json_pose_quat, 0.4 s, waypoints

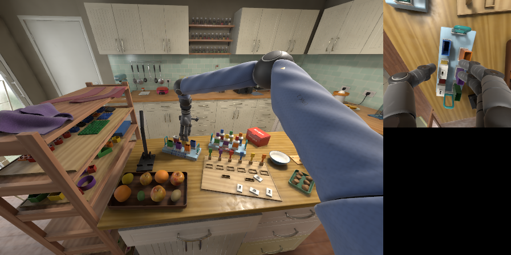R 909 -45 133, 1 -2 -100, -92 39 -1, 51, tips 0 -37 177, 15 35 178, -15 38 178. Base. Head -5 30. Camera 149 -10 640, 86 -8 -50, -9 -100 0
{"arm": {"position": [0.909, -0.045, 0.133], "rotation": [0.001, 0.554, -0.832, 0.009], "gripper": 0.051, "thumb": [0.000, -0.037, 0.177], "index": [0.015, 0.035, 0.178], "middle": [-0.015, 0.038, 0.178]}, "base": [0.000, 0.000, 0.000], "head": [-0.090, 0.515]}

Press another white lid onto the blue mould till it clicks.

{"arm": {"position": [0.823, -0.110, 0.141], "rotation": [0.005, 0.683, -0.730, 0.006], "thumb": [0.000, -0.038, 0.177], "index": [0.015, 0.035, 0.179], "middle": [-0.015, 0.036, 0.178]}, "head": [-0.088, 0.515]}
